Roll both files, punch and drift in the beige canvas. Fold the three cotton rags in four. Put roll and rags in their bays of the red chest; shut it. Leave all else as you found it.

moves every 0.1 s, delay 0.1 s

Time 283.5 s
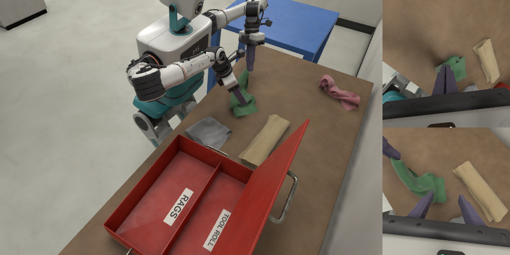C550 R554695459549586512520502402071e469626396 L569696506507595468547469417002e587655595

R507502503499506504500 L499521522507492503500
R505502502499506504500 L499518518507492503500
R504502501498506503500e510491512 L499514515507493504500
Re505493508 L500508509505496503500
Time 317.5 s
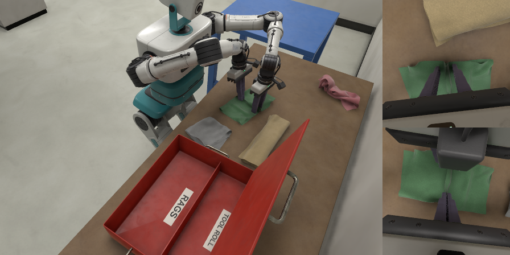C550 R562725487517597483430500429002e514627441 L578727471500600499431499428036e595655545

hold
hold
hold
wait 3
L500502501501500501495
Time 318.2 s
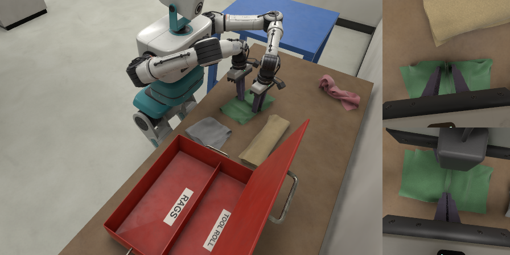C550 R562725487517597483430500429002e514627441 L578727471500600499431499428031e595655545

hold
L500502500500500500500
hold
L500502500500500500495
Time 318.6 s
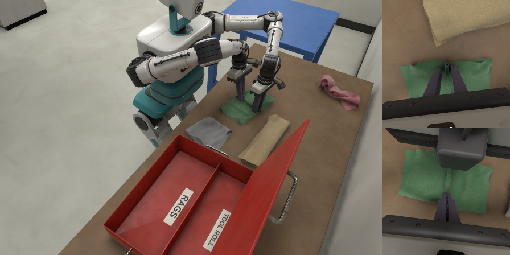C550 R562725487517597483430500429002e514627441 L578727471500600499431499428026e595655545

hold
hold
hold
L499502501500500501493
hold
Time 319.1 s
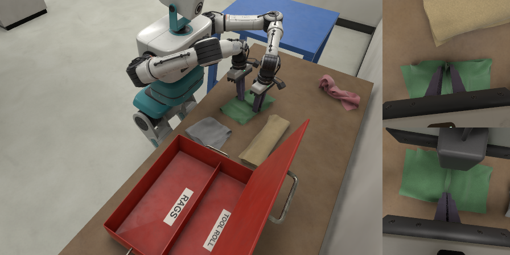C550 R562725487517597483430500429002e514627441 L578727471500600499431499428014e595655545

hold
L500502500501500500500
L500502500501500500494
hold
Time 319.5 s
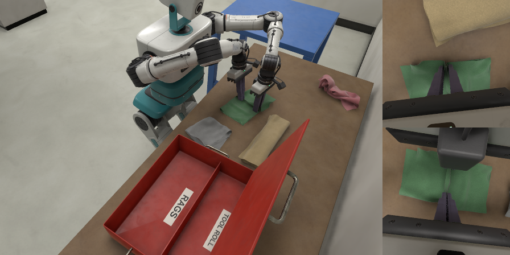C550 R562725487517597483430500429002e514627441 L578727471499600500431499428008e595655545

L500502501
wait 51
L500501501
hold
R501497500 L500497501500500500495
R501492500 L500491500
R500487500 L500484500
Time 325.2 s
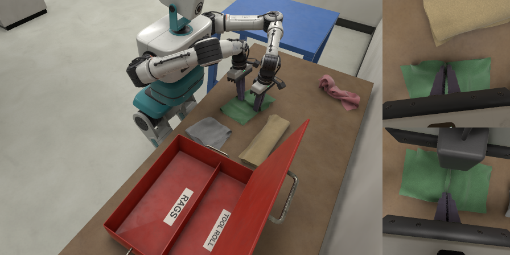C550 R562724487517597483430500429002e514627441 L578727471499600500430499428007e595655545

R500485500 L499481500
R500485500 L500482500e498488500
R500487500 L500484500
R500491499 L500489500
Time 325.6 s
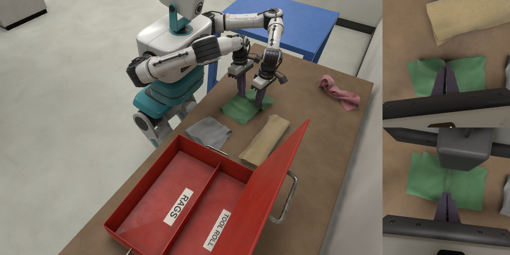C550 R562718487517597483430500429002e512625440 L578719471499600499431499428004e595651545

hold
L500499500
hold
hold
R501492501 L501492500501500500500
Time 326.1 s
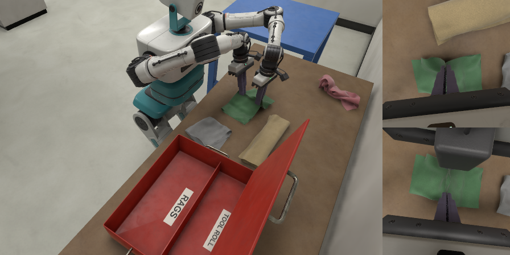C550 R562716487517597483430500429002e511624439 L578716471499600499431499428004e594650545

R501482502501500499500e494492500 L502483501501500499500
R501476502e492489499 L502477502501500499500
R502475502501499499500e492490498 L502474502501500499500
R503475502 L503474502502500499500
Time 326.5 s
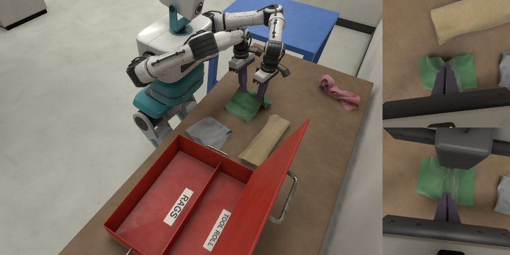C550 R562709487518597484430501429002e509621439 L579710472500600501430501428004e594647545

R504475503502500499500 L503476503502500499500
R505476505502501498500 L505477505502500498500
R507478507503500497500 L507478507503500497500
R508479509503500497500 L509479509503500496500
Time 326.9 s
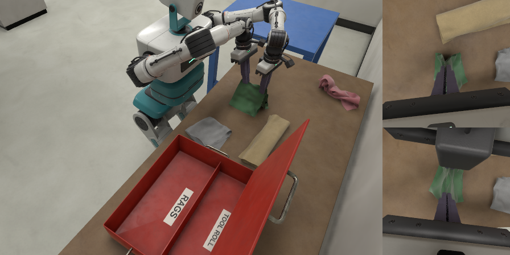C550 R564698489520597486430505429002e506618439 L580699473502600503430504428004e592642545

R509480510503500497500 L509480510504500497500e495486502
R509483510503500497500 L509482510504500497500e493482502
R508486508503500497500 L507487507503500497500e492480502
R504493504502500498500 L504493504502500497500
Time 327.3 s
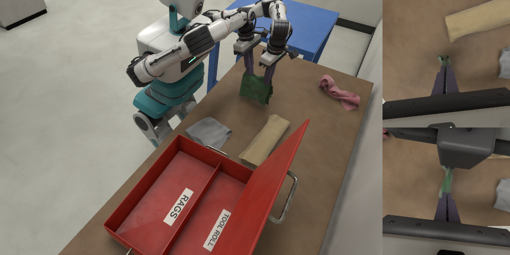C550 R568689493524597491430511429002e506616440 L584690478507599508431510429004e590635545

L502497501501500499500
R500500500 L501500500
hold
hold
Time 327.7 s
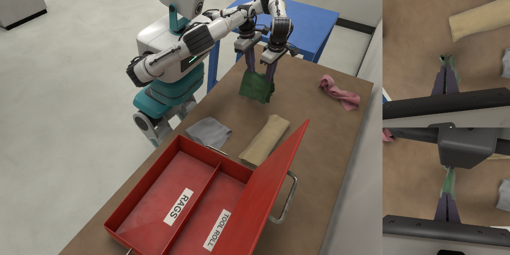C550 R569687494526596492430513429002e505616440 L586688478509599510431513429004e588632546

hold
hold
hold
hold
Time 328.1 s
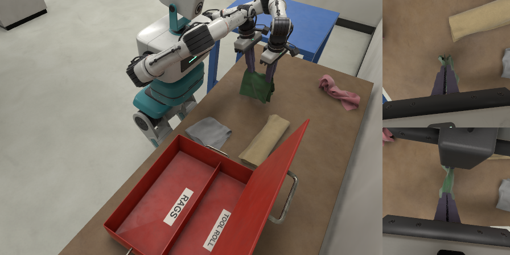C550 R569687494526596492430513429002e505616440 L585688478509599510431513429004e589632546

hold
hold
hold
hold
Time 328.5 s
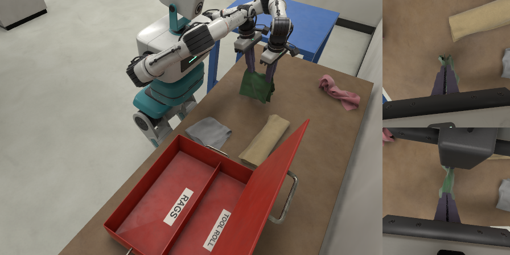C550 R569687494526596492430513429002e505616440 L585688478509599510431513429004e589632546

hold
hold
hold
hold
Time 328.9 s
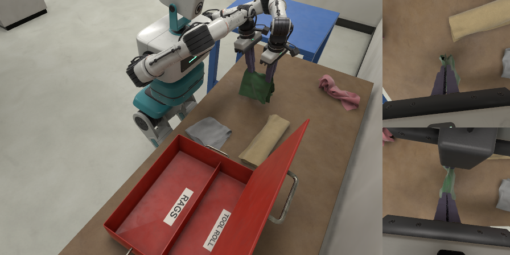C550 R569687494526596492430513429002e505616440 L585688478509599510431513429004e589632546

hold
hold
hold
hold
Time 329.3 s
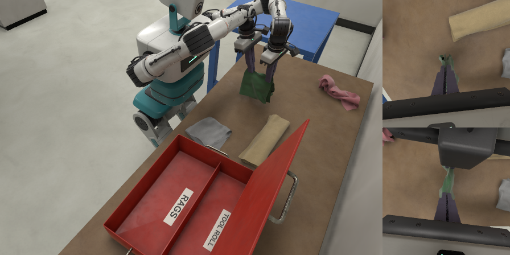C550 R569687494526596492430513429002e505616440 L586688478509599510431513429004e589632546

hold
hold
hold
hold
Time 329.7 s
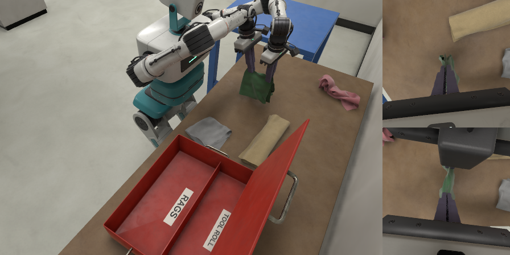C550 R569687494526596492430513429002e505616440 L585688478509599510431513429004e589632546

hold
R515501499504501493500 L514501499504500494500e496495491
R531502497507501487500 L530503497508501488500e490488482
R539503494509502485500 L539503494510501486500e488489477
R542504494509502484500 L543503493509501486500e490495476
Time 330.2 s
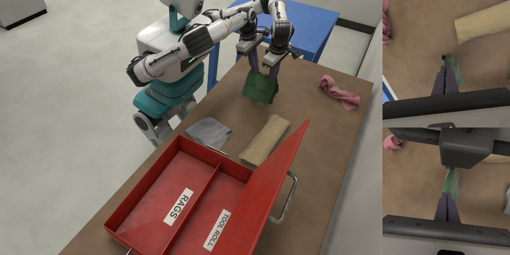C550 R575688493535594497432523431002e505617437 L592689478517597516432523430004e587630542

R543503495508502484500 L543503495509501486500
R543503497508502485500e503508494 L543503496509502486500
R543503498506502488500 L543503498507502488500
R542503500504501491500 L542504500504502491500
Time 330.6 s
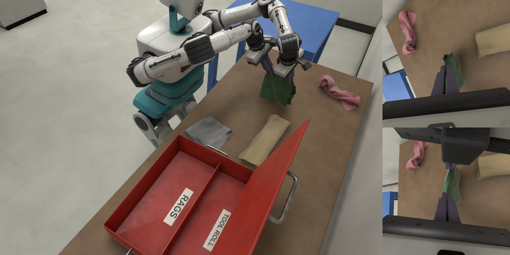C550 R594689491555583506437546437002e506621433 L611690476536589529438546436004e583630531

R543504502504501492500 L543505502503502492500
R544504503504502492500 L543505503503502493500
R542504504504502493500e516517515 L541505503504502493500
R537505505504501493500 L537505504504502493500
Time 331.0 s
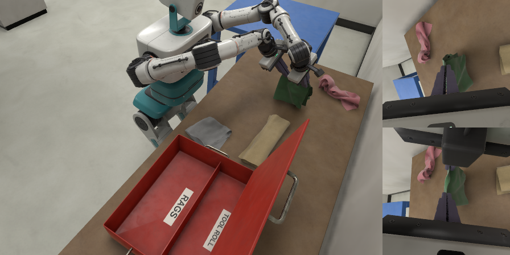C550 R613691492565576510442557442002e513629436 L630692476547582533443557441004e583634528

R529506503504501492500 L529506502503502493500
R520507501504502493500 L520507500503502493500
R510508498502501496500 L509508497
R501510495 L501511495
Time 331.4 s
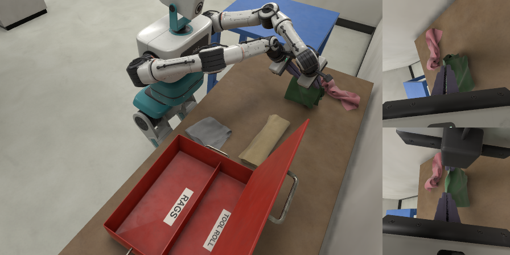C550 R626694493572568513447566447002e518635440 L643694477555575536447565446004e584638525

R497513491500500499500 L497514492
R494515489 L494515489
R493515488 L492515487
R492516487e496499491 L492515487
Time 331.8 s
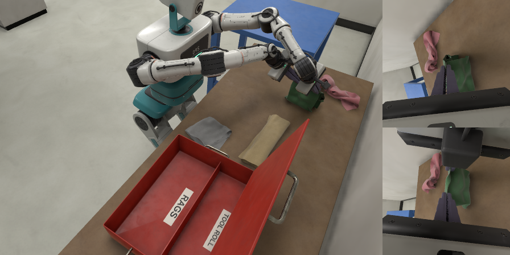C550 R625699489573567513448567447002e517637437 L642700474556574536448566446004e583641521

R492516486499500502500 L492516487499500501500
R491516486498500503500 L491517486498500502500
R490517485497500503500 L491516485497500502500
R490517484497500502500 L490517484497500502500
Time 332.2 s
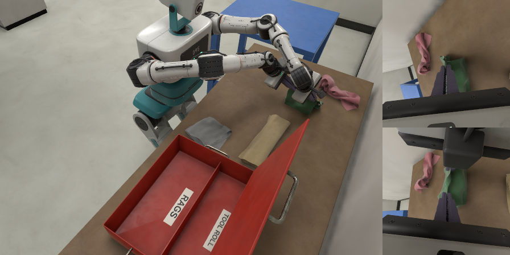C550 R622706483572569512447565446002e516637433 L638707468555576535447564445004e581646516

R490516483497500503500 L489516483497500502500
R489516483497500503500 L489516482497501503500
R488516482497500503500e496498492 L488516482497501503500
R487516481497500504500 L487516481497500503500
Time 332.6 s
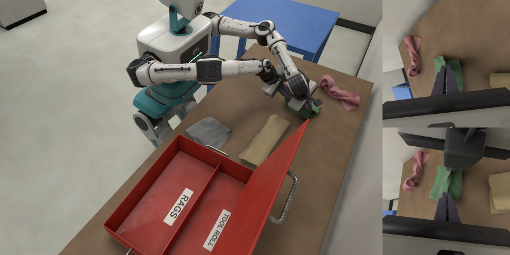C550 R617714476569572509444560443002e514638428 L634714460552579532444560442004e579651511

R487515480496500504500 L487515480496500504500
R487515480496501504500 L487515480496500504500
R488513483496500504500 L488513483496500503500
R490510486496500504500 L490510486496500503500
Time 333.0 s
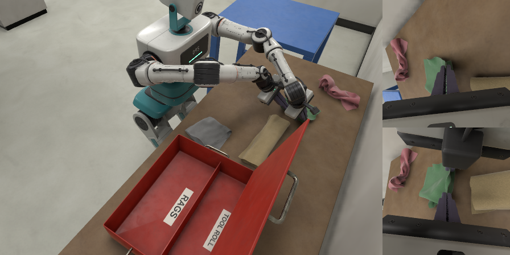C550 R612720468566575505441555440002e512638424 L629720453548583528442554440004e575656505

R495505492 L495505492
R498502498 L499502497499500501500
Re500497503
hold
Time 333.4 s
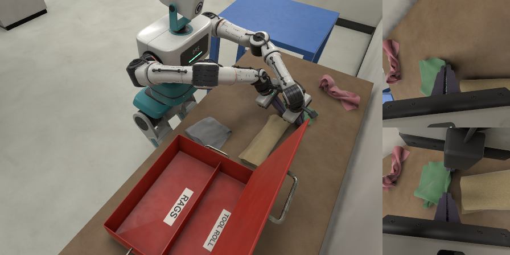C550 R608723464562578502439550438002e511638423 L625724448545586525440550437004e573658503

hold
hold
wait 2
R501501501
hold
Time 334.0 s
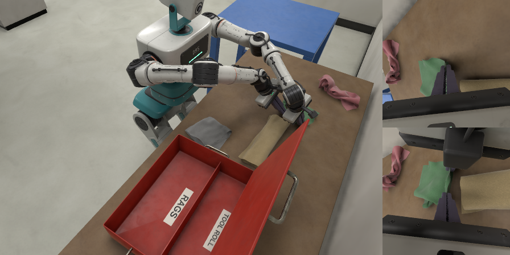C550 R608723464562578502439550438002e511637424 L625724448545586524440549437004e574658503

hold
hold
R501494502499500501500 L501492502499500501500
R502486503 L502485504e504486507
R503480505499500501500 L503480505499500501500
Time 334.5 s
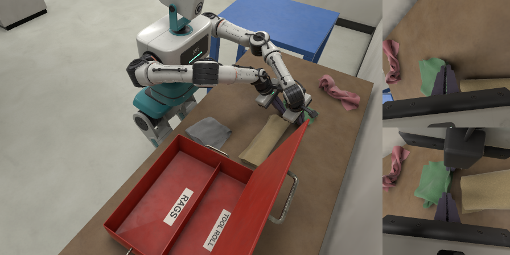C550 R609722464562579502439549438002e511637424 L625723448545586524440549437004e574657504

R504478505499500501500 L503478505499500501500
R504477505498500501500 L504478506499500502500
R505478507 L505479507
R507479509e501492509 L506479509
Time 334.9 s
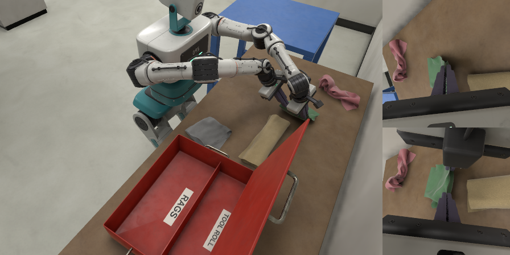C550 R610713466561580500438547437002e511634426 L627714451543587523439547436004e576651507

R509480511501500499500e502493510 L508480511500500499500
R510481514 L510481514501500499500
R511481515501500499500 L511482516
R510483513501500498500 L511484514501500499500
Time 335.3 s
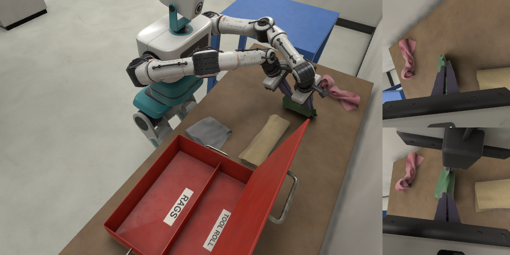C550 R614704471561579500438548438002e512631431 L630705456544587523439548437004e578646512

R508487511501500498500 L508487511501500499500
R505493506 L504493506
hold
L500500500
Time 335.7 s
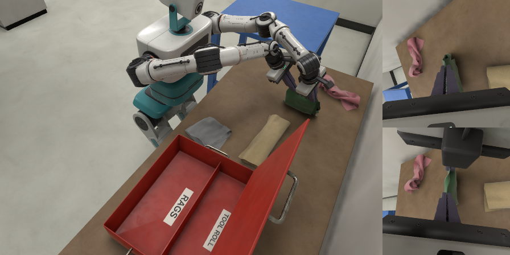C550 R617698476562578501439550438002e513631434 L634699460545586524439549437004e580643515

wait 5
R500499499
hold
R500500500
hold
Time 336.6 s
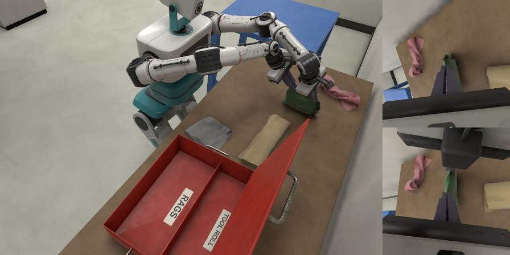C550 R617698476563578501439550438002e513631434 L634699460545586524439549437004e580643515

Re501505497
Re504517490
Re506525487
Re506528487
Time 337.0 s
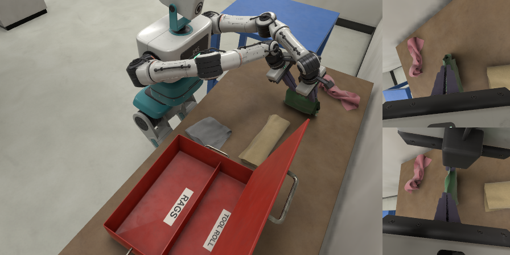C550 R617698476562578501439550438002e514635432 L634699460545586524439549437004e580643515

Re506530490
Re506530493
R501500500500500500500e506531496
R501499501e505531498 L501499500
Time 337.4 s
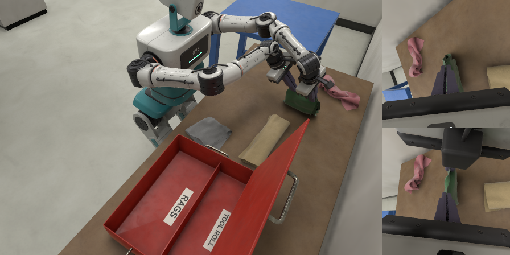C550 R617698476562578502439550438002e517647427 L634699460545586524439549437004e580643515

R503492504501500498500e503520500 L503492503502500498500
R506483508502501495500e501503502 L506483508503500495500
R507480512503502494500 L508479512504501494500e498486505
R509481515504501493500 L509481514504501495500e497484505
